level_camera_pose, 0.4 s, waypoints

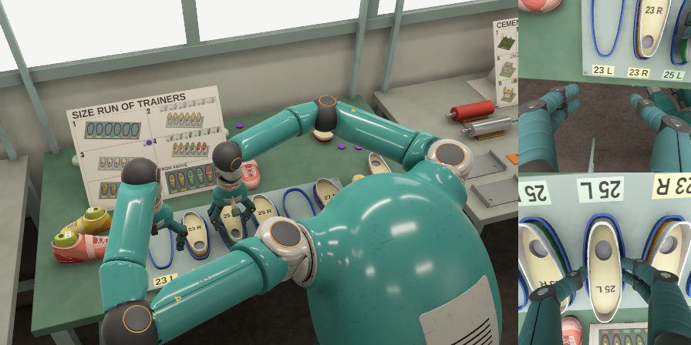R -92 964 861, -1 100 2, -96 -1 -28, 41, tips 0 -29 145, 12 28 146, -12 30 147. L -245 867 692, 0 100 1, 96 0 29, 72, tips 0 45 146, 12 -44 147, -12 -44 146. Base. Camera 1015, -1 67 74, 100 2 0
R477741465499600502404499472041t500500500i500500500m500500500 L439717423500600501596500529072t500500500i500500500m500500500 B500500500

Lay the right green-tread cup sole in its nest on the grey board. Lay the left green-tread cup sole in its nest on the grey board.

R477741465499600502404499473026t500509498i500496499m500492498 L439717423499600501596500529073i500499500
